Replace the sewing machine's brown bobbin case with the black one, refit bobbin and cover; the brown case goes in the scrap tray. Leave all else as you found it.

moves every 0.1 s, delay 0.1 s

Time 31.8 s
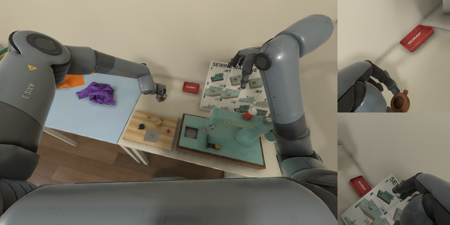C557 R568584348504600503491497600096t517487622i529606623m506607625r482607621e599601269 L484651380500600499470499405015t517474623i526429625m506456567r487459560e428545311

L473509534501492500500t500495499m500500501
L481510524501494500500t500494499i499506499m500499500
L489511513t501493499i500507499m500499499r500499499
L497507505500499500500t501492499i499508499m500499498r500499498
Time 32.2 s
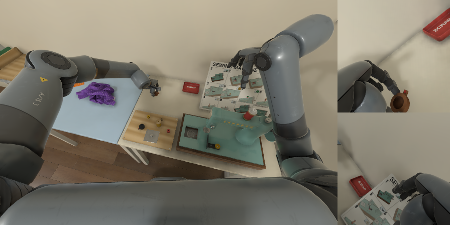C557 R568584348504600503491497600096t517487622i529606623m506607625r482607621e599601269 L475656391500600500479500402015t516474623i526430625m506456567r487458559e427555310

Lt501496499i499505499
L500500500i500504499r500501500
Lm500501501
Lm500501502r500500502 B501500499
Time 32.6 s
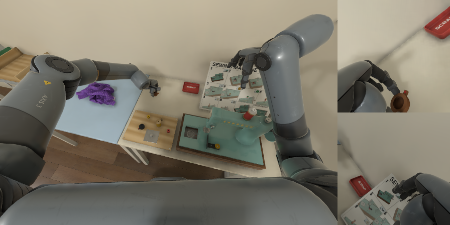C557 R568584348504600503491497600096t517487622i529606623m506607625r482607621e599601269 L475656391500600500479500402015t516474623i526430625m506455566r487459558e427556311

B505500491
B512500475
R502501501 L502500501 B521499456
B528498442
